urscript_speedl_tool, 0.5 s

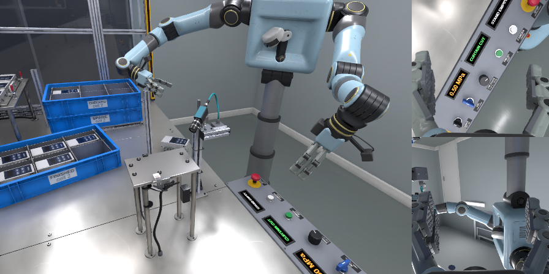R -166 340 1091, 91 38 -19, 21 0 98, 100. L 299 374 566, -29 91 30, 56 -9 82, 104. Camera 1486, 2 47 88, 100 -5 0

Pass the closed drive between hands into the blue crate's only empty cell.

speedl(in_tool([0.000, 0.000, 0.000, 0.00, 0.00, 0.00]), a=5) # right
rq_move(9) # right
speedl(in_tool([0.045, 0.000, 0.000, -0.16, 0.08, 0.67]), a=5) # left
rq_move(0) # left
